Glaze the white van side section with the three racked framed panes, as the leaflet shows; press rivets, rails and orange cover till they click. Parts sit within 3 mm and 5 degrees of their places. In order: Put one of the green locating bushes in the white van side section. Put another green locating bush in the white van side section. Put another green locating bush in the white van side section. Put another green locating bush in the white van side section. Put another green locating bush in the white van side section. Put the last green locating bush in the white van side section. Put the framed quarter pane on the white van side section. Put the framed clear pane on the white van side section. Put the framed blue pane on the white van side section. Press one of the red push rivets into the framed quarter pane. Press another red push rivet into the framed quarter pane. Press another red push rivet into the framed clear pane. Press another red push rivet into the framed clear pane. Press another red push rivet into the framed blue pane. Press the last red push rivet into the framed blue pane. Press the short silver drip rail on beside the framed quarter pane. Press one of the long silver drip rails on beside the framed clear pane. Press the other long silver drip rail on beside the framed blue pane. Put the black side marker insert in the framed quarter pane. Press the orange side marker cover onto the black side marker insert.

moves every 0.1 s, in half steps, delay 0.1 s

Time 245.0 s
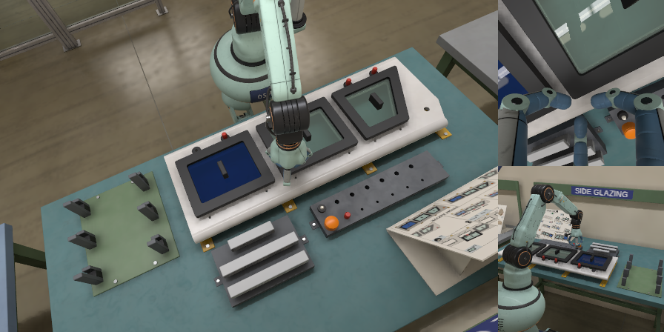C561 R512693345499600501581501441030t500478632i520511632m480511633e501588417

R582510436
R582510436
R584510436
R581514439
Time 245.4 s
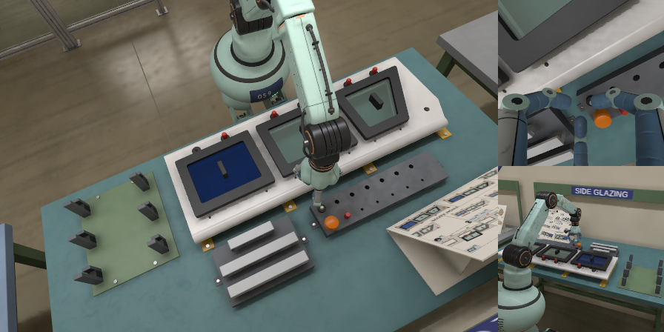C561 R531695331499600501581501441030t500478632i520511632m480511633e509602407

R575520442
R565528451
R540542468
R519550485
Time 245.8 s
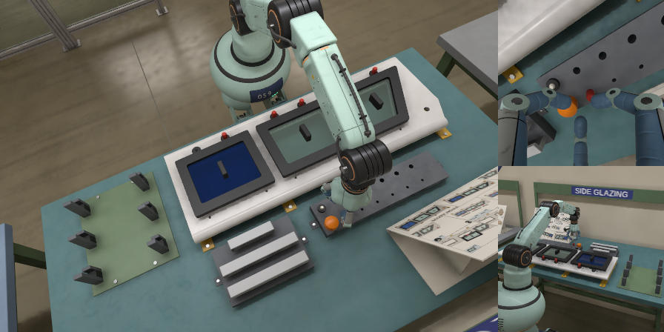C561 R546700320499600501581501441030t500478632i520511632m480511633e516618398

R505546495
R502534500
R500518500
hold
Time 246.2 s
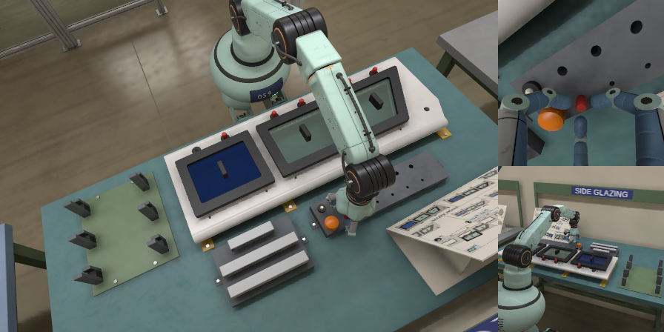C561 R547709319500600501581501441030t500478632i520511632m480511633e517622396

hold
Rt500503500i497499500m504498499
Rt500505500i496498500m505498499
Rm505498500
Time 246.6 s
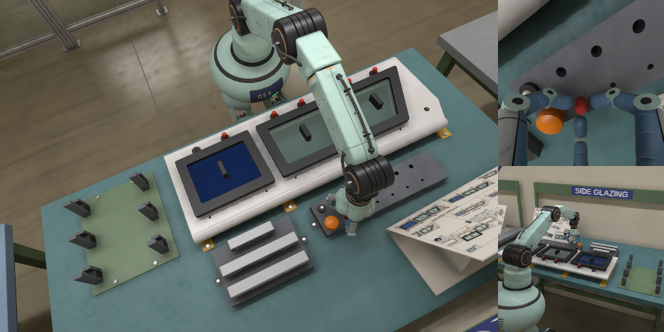C561 R547709319500600500581500441025t500480632i518511632m483510632e517622396

Rt500503500i496498500m504498500
Rt500503500i496498500m504498500
Rt500503500i496498500m504497500
Rt500503500i496497500m504497500
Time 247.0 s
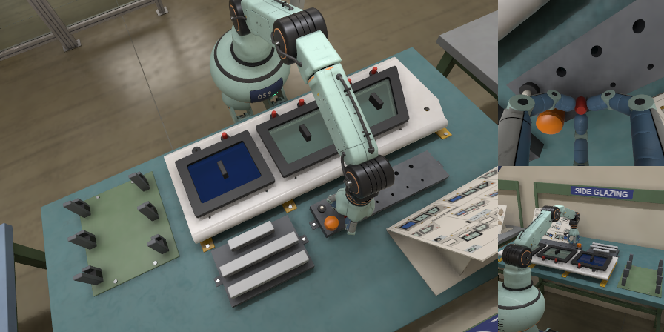C561 R547709319500600500581500441015t500484632i514508633m487507632e517622396

Rt500504500i496497500m504497500
Rt500500499i498499498m502499498
Rt500504497i493496495m507496495
Rt500508494i489494490m511494490
Rt500509494i488493490m512493490
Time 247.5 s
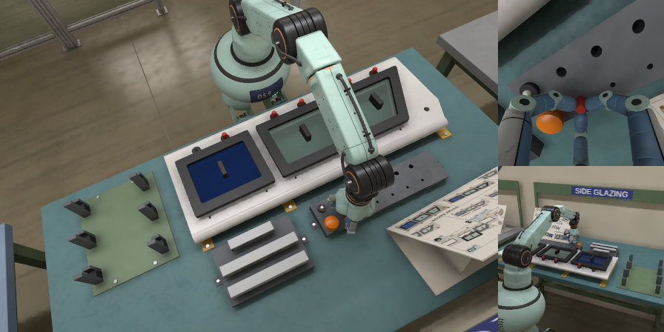C561 R547709319500600500581500441011t500485632i512507632m489506632e517622396

hold
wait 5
R500498500
R500484500
R500464500
